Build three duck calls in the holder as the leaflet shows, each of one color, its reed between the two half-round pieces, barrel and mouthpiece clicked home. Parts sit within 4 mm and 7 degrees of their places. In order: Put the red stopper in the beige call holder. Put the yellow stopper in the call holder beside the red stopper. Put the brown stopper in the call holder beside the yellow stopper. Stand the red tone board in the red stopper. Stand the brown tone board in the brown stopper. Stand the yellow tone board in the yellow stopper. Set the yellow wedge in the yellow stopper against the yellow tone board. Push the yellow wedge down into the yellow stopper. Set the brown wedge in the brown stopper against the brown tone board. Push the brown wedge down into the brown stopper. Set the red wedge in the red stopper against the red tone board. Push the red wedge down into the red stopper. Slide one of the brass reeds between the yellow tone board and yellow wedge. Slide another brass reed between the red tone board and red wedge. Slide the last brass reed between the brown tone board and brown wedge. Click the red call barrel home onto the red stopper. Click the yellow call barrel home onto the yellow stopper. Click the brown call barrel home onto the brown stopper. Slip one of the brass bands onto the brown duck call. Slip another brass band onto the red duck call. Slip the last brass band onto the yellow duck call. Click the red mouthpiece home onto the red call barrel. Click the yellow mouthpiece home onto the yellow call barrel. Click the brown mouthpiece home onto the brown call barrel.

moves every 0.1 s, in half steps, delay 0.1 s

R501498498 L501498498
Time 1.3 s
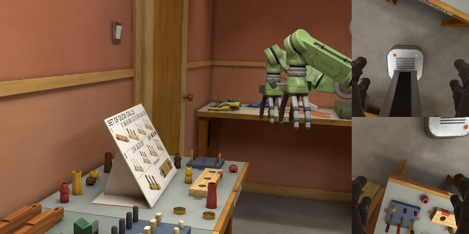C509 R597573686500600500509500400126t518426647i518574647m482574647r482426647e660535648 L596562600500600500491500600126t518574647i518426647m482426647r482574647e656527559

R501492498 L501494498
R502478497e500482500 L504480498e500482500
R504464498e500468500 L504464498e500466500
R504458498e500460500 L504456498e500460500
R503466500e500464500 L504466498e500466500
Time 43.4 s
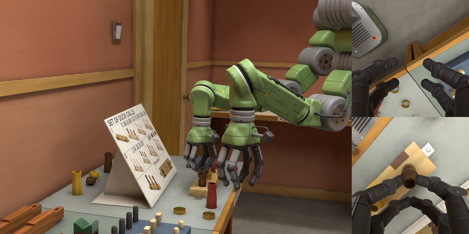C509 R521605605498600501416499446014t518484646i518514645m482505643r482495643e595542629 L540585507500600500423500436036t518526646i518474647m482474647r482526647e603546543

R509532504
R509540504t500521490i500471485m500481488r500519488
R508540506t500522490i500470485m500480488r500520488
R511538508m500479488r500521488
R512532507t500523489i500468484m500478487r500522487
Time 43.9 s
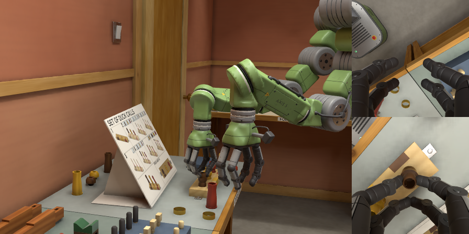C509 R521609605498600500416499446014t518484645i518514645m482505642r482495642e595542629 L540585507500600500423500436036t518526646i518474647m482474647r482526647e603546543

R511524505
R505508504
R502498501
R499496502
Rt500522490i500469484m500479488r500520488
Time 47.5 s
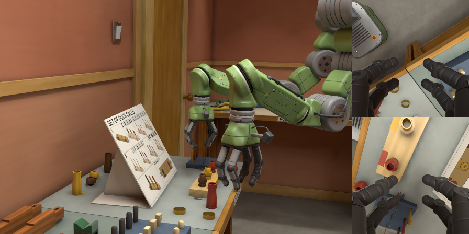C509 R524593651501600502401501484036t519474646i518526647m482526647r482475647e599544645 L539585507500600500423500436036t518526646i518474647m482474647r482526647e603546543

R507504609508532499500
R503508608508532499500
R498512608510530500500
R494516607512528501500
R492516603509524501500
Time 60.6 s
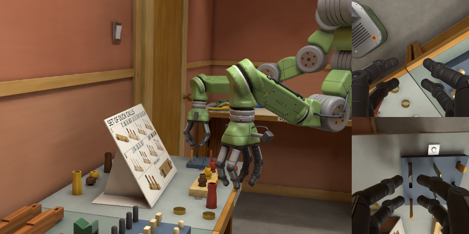C509 R523606703496599486596500473020t519482646i518518646m482518646r482482646e591529673 L539585507500600500423500436036t518526646i518474647m482474647r482526647e603546543

R501524498
R501512498
R503504500
hold
hold
hold
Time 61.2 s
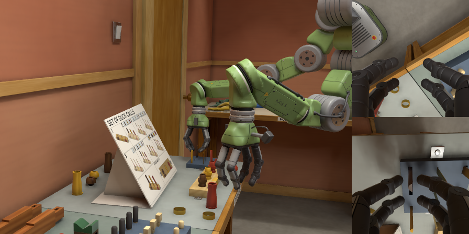C509 R523611703496599487596500473020t519482646i518518646m482518646r482482646e591530673 L539585507500600500423500436036t518526646i518474647m482474647r482526647e603546543

Rt500502500i500498500m500498500r500502500
Rt500504500i500496500m500496500r500504500
Rt500504500m500496500
Rt500504500i500496500m500496500r500504500
Rt500504500i500496500m500496500r500504500
Rt500504500i500496500m500496500r500504500
Rt500502499i500497499m500497499r500503499
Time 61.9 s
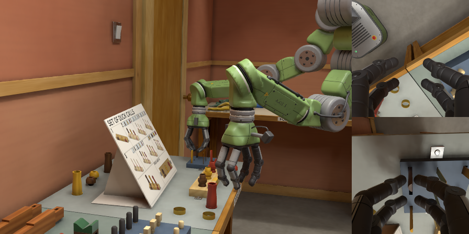C509 R523611703496599487596500473011t519487646i518513646m482514646r482487646e591530673 L539585507500600500423500436036t518526646i518474647m482474647r482526647e603546543

Rt500505498i500492497m500492497r500508497
Rt500501500i500499500m500499500r500501500
Rt500503499i500495499m500496499r500504499
Rt500507497i500491496m500493497r500507497
Rt500508496i500488494m500490495r500510495
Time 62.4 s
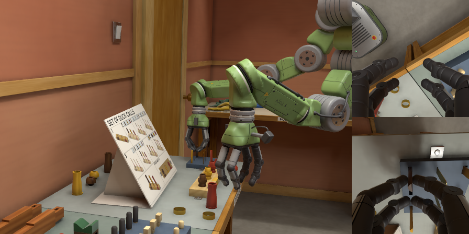C509 R523611703496599487596500473004t519490646i518510646m482508645r482492645e591530673 L539585507500600500423500436036t518526646i518474647m482474647r482526647e603546543

R503496500i500489495m500491496
R503484500t500508497
R501470498r500508497
R502458494
R503452482
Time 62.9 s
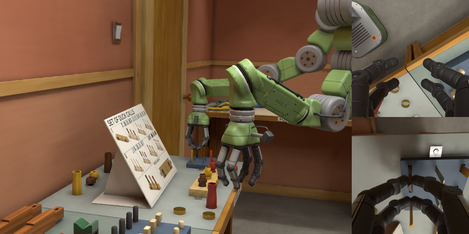C509 R523608703496599487596501473002t519491646i518509645m482506644r482494644e591530673 L539585507500600500423500436036t518526646i518474647m482474647r482526647e603546543

R500454456
R500460426
R498472404
R498482394
R496488390
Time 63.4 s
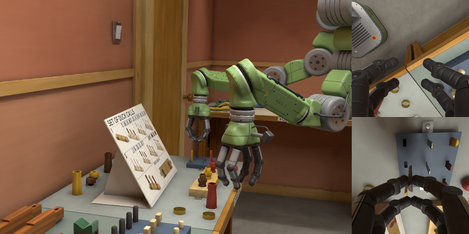C509 R523597689496599487596501473002t519491646i518509646m482506644r482494645e596532665 L540585507500600500423500436036t518526646i518474647m482474647r482526647e603546543

R495490392
R492490392
R489488393
R489486393501500498500
R489482393
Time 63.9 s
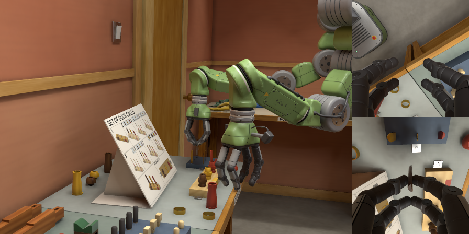C509 R521595660496599487596501473002t519491646i518509646m482506644r482494645e599535653 L539585507500600500423500436036t518526646i518474647m482474647r482526647e603546543

R489482393501498498500
R489482393502498497500
R492486392
R496488393501500498500
R502492392502500497500
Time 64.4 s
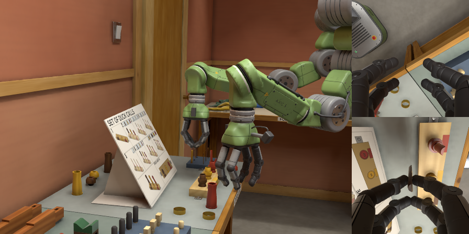C509 R518591635498599490597499474002t519491646i518509646m482506644r482494645e596533642 L539585507500600500423500436036t518526646i518474647m482474647r482526647e603546543

R506496390
R511504394501500498500
R514508403
R513512428
R511512451
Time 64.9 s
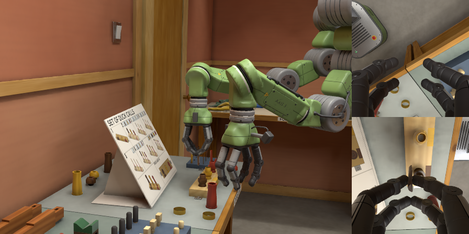C509 R519591604500600493597498474002t519491646i518509646m482506644r482494645e593532631 L539585507500600500423500436036t518526646i518474647m482474647r482526647e603546543

R505506476
R505502494
R503498502500500500500
hold
R502498501
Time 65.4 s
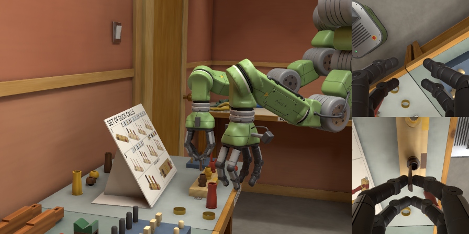C509 R520593597500600493597498474002t519491646i518509646m482506644r482494645e593532628 L539585507500600500423500436036t518526646i518474647m482474647r482526647e603546543

hold
R506504499500502500500
R510508497501504498500
R510512497506504499500
R504510498508502499500
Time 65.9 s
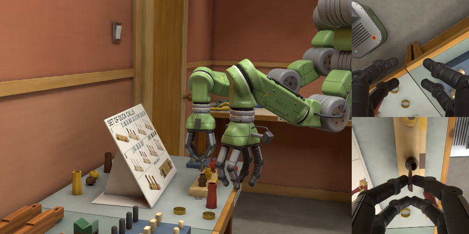C509 R521594596501600494596497472002t519491646i518509646m482506644r482494645e593532628 L539585507500600500423500436036t518526646i518474647m482474647r482526647e603546543

R501506498
R501502498
R502504501499500502500
R502502501496500502500
R502502504492500504500
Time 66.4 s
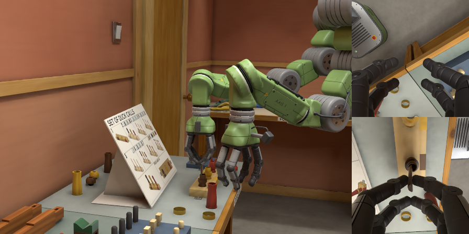C509 R521596596501600496596498472002t519491646i518509646m482506644r482494645e592532626 L539585507500600500423500436036t518526646i518474647m482474647r482526647e603546543

R502502507491500506500
R504504508488500506500
R506506509488500506500
R507510508491500506500
R506512505
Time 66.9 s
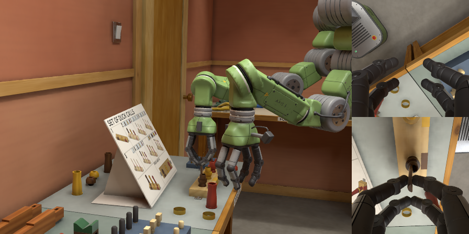C509 R521597597496599487596500472002t519491646i518509646m482506644r482494645e596535630 L539585507500600500423500436036t518526646i518474647m482474647r482526647e603546543

R505516504
R503516502499500502500
R502510501
hold
hold
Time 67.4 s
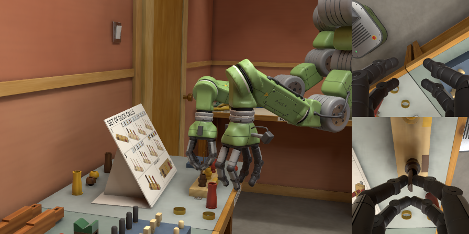C509 R521601597495599486596501472002t519491646i518509646m482506644r482494645e598538631 L539585507500600500423500436036t518526646i518474647m482474647r482526647e603546543

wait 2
Rt500506497i500492497m500494497r500506497
Rt500502499i500497499m500498499r500502499
Rt500499500i500501500m500501500r500499500
Rt500499500i500501500m500501500r500499500
Rt500498500i500502500m500502500r500498500
Rt500498500i500502500m500502500r500498500
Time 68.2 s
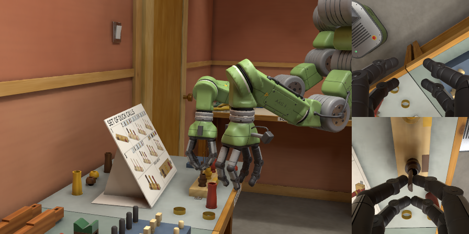C509 R521601597495599486596501472005t519490646i518511646m482508645r482493645e598537631 L539585507500600500423500436036t518526646i518474647m482474647r482526647e603546543

Rt500494500i500506500m500506500r500493500
Rm500507501r500492501
Rt500495500m500507501r500492501
Ri500503500m500505501r500495501
Rm500503501r500497501
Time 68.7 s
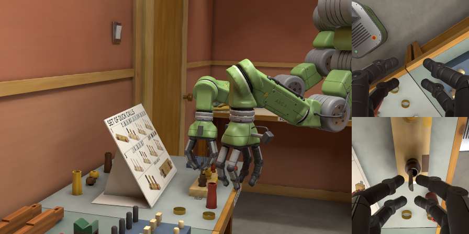C509 R521601597495599486596501472017t519483646i518516646m482514645r482485645e598537631 L539585507500600500423500436036t518526646i518474647m482474647r482526647e603546543

Rm500502501
R503492502
R503474502
R503456502
R503452510
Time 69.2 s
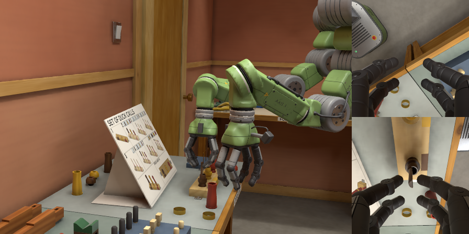C509 R521597598495599486596501472020t519482646i518518646m482518646r482483646e598537631 L539585507500600500423500436036t518526646i518474647m482474647r482526647e603546543

R503458522
R503474550
R502490578
R502504598501498498500
R499510606
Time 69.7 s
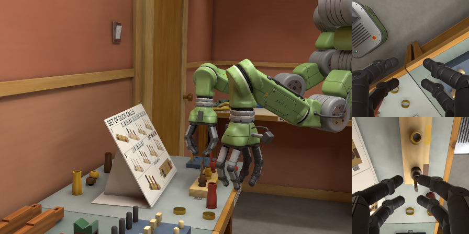C509 R522590610495599486596501472020t519482646i518518646m482518646r482483646e600536635 L539585507500600500423500436036t518526646i518474647m482474647r482526647e603546543

R494512607
R489508606
R482500606
R478496605
R479496606
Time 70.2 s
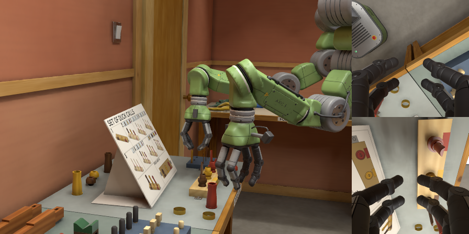C509 R518592637496599486596500473020t519482646i518518646m482518646r482483646e599536644 L539585507500600500423500436036t518526646i518474647m482474647r482526647e603546543

R485500605
R494508607
R502516606502498501500
R507524602
R510526594
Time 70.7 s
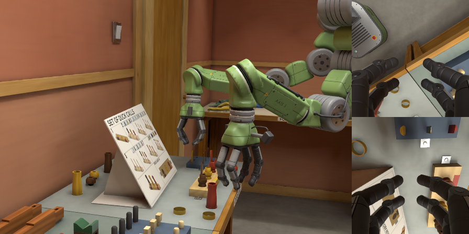C509 R515595665496599486596500473020t519482646i518518646m482518646r482483646e593533655 L539585507500600500423500436036t518526646i518474647m482474647r482526647e603546543

R511526573
R510522547
R505512524
hold
hold
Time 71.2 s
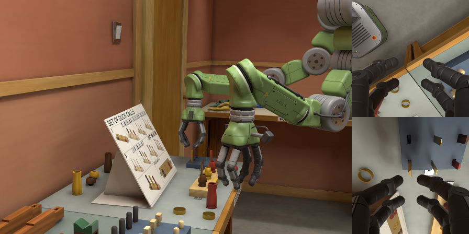C509 R517600679496599486596500474020t519482646i518518646m482518646r482483646e592533662 L539585507500600500423500436036t518526646i518474647m482474647r482526647e603546543

hold
hold
R503524500
R501546498501500498500
R501552498
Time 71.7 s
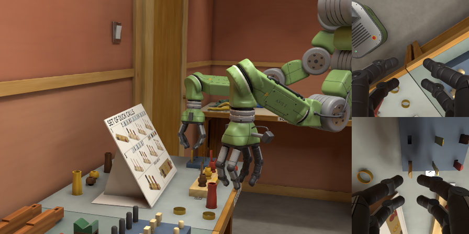C509 R517602679496599487596501474020t519482646i518518646m482518646r482483646e592533662 L540585507500600500423500436036t518526646i518474647m482474647r482526647e603546543

R500538500500500500500
R503522500
hold
hold
hold
